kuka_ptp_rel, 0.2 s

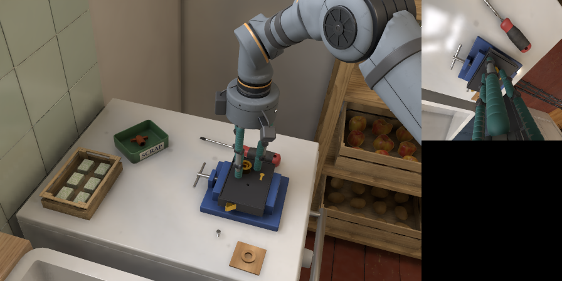R joints 56 -14 58 72 -16 59 -42, 487 -441 70, -1 0 -100, -26 -97 0, 40. Torso joints 840. Camera 395 221 714, 19 -73 -66, -96 -28 4

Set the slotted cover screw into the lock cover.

PTP_REL {A1 -0.02, A2 0.00, A3 -0.47, A4 0.17, A5 -0.11, A6 0.35, A7 -0.09}
